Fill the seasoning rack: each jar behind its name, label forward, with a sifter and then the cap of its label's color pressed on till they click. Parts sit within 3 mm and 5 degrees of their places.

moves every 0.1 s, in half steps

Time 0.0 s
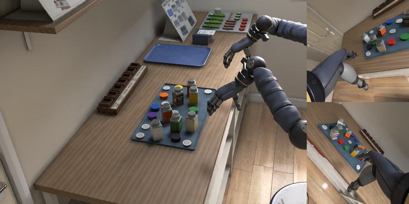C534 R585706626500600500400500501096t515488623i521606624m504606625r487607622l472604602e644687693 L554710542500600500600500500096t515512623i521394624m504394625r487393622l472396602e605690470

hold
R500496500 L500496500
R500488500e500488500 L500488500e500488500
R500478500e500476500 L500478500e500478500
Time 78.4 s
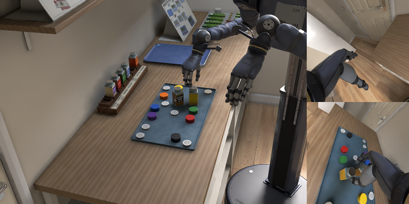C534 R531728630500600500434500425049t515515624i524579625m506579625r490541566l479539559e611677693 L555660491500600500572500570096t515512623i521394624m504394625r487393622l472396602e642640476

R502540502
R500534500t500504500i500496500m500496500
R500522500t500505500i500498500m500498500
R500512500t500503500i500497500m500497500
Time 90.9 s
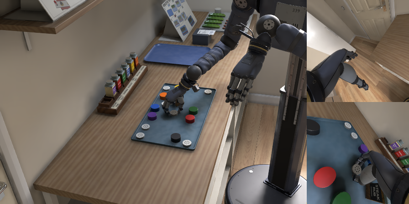C534 R505757608500600500402500483032t516527623i523574625m506574624r490540564l479539558e581696673 L556660491500600500572500570096t515512623i521394624m504394625r487393622l472396602e642640476

R500490500i498476493m500478492r500500497l501501497
R500478500t503534485i498478494m500478493r500500497
R500466500t502528490i498483496m500483495l500500498
R500460502t501527491i498485497m500485496r500500497l500500498e490490514
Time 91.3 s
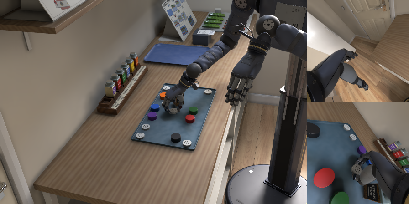C534 R505752608500600500402500483030t516527623i524571625m506573624r490540561l479540555e581695674 L555660491500600500572500570096t515512623i521394624m504394625r487393622l472396602e642640476

R500462500t501528490l500500498e488490514
R500470500r500501497l500501498
R500482500
hold
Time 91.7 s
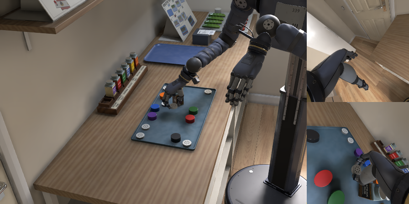C534 R505746608500600500401500483031t515526624i524571625m506573625r491541558l479541553e579693677 L555660491500600500572500570096t515512623i521394624m504394625r487393622l472396602e642640476

Rt503528490r499501498l500501498
hold
R498498500
R494484503r500502499
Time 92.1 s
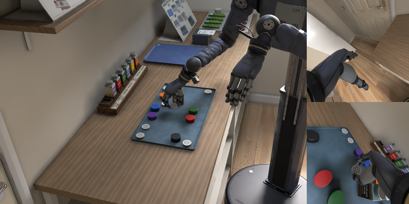C534 R505746608500600500402500483031t515526624i524571625m506573625r490542556l478542551e579693677 L555660491500600500572500570096t515512623i521394624m504394625r487393622l472396602e642640476

R487470508500502500500
R468466522500510500500
R444468539500518500500
R428468552500526500500
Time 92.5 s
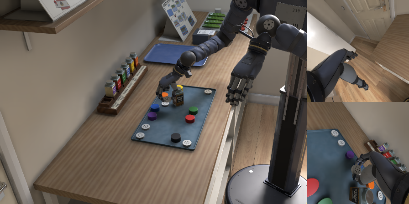C534 R496738615500600500400500492031t515526624i524571625m506573625r490543555l478542551e575692677 L556660491500600500572500570096t515512623i521394624m504394625r487393622l472396602e642640476

R422466560500530500500
R421464566500530500500e461490497
R422464570500530500500e457486500
R426464573500532500500e461488499
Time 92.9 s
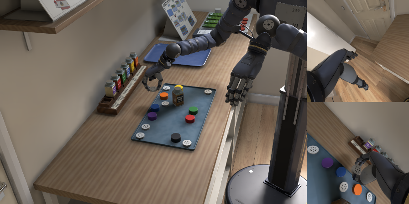C534 R479731629501600499401501515031t515526624i524571625m506573625r490543555l478542551e567690677 L555660491500600500572500570096t515512623i521394624m504394625r487393622l472396602e642640476

R431464576502532502500e463488497
R434464580502532502500e463486499
R438464583500532500500t504530488i498484495m500484494e464482501
R443464586500530500500t503528490i498485496m500485495
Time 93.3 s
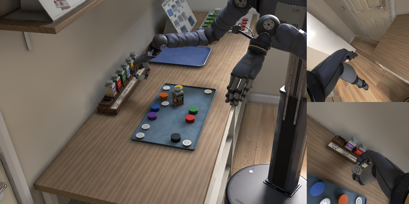C534 R465723647500600499408501539031t516526624i524571625m506573625r490543555l478542551e559687676 L555660491500600500572500570096t515512623i521394624m504394625r487393622l472396602e642640476

R445466588502530500500t504530488i498484495m500484494
R450468591502532500500i498484496
R455472596500532502500t504534486i497482495m499482494
R460482599500530502500t502530489i497484496m499484495
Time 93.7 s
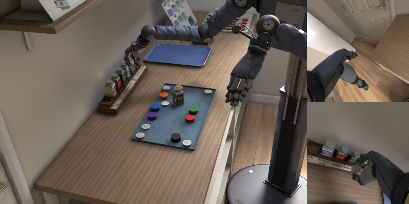C534 R455717665500600499418501557031t517526624i524571625m506572624r490543555l478542551e551682677 L555660491500600500572500570096t515512623i521394624m504394625r487393622l472396602e642640476

R464492600502530500500t503534486i497482495m499482494
R469500604502532500500t503538483i498479494m500480493e471472508
R473508605502530502500t503540481i498478493m500480492
R476512600500524502500
